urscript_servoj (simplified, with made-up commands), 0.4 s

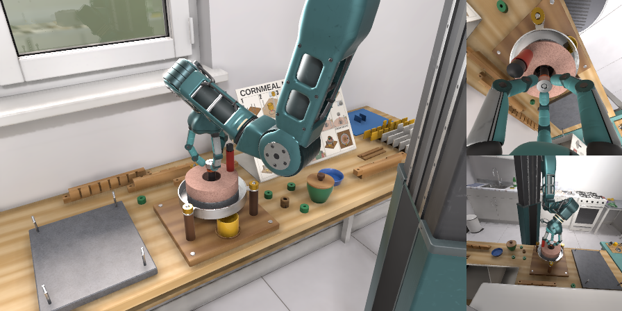R joints 27 7 108 -43 -108 -107, 342 -212 168, 0 0 -100, 44 90 0, 26, tips 0 -21 153, 18 11 153, -18 11 152. Torso joints 819. Base. Camera 140 552 633, 16 -85 -50, -98 -18 -2
servoj([0.4671, 0.1217, 1.8872, -0.7464, -1.8928, -1.8706])
rq_move(210)
set_thumb([0.000, -0.021, 0.153])
set_index([0.018, 0.011, 0.153])
set_middle([-0.018, 0.011, 0.152])
set_torso([0.819])
set_base([0.000, 0.000, 0.0000])

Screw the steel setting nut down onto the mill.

servoj([0.5369, -0.0096, 2.0439, -0.4469, -1.4889, -2.4992])
rq_move(201)
set_thumb([0.000, -0.024, 0.153])
set_index([0.020, 0.012, 0.153])
set_middle([-0.021, 0.012, 0.152])
